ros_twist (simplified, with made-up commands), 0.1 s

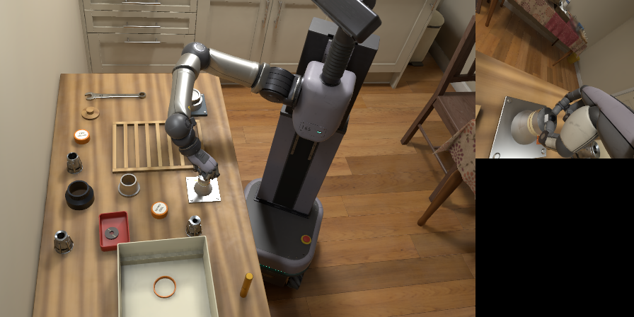R 426 -269 73, -1 -2 -100, 13 99 -2, 6, tips 14 25 90, 15 51 92, 6 37 53, -8 36 47. Base. Camera 1262 -55 1164, -65 -10 -75, -30 94 13

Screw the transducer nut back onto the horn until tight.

twist: {linear: {x: 0.004, y: -0.002, z: 0.002}, angular: {x: 0.00, y: -0.03, z: -1.29}}
gripper: {position: 0.000}
thumb: {thumb_x: 0.000, thumb_y: 0.000, thumb_z: 0.000}
index: {index_x: 0.000, index_y: 0.000, index_z: 0.000}
middle: {middle_x: 0.000, middle_y: 0.000, middle_z: 0.000}
ring: {ring_x: 0.000, ring_y: 0.000, ring_z: 0.000}
cmd_vel: {linear: {x: 0.000, y: 0.000}, angular: {z: 0.00}}
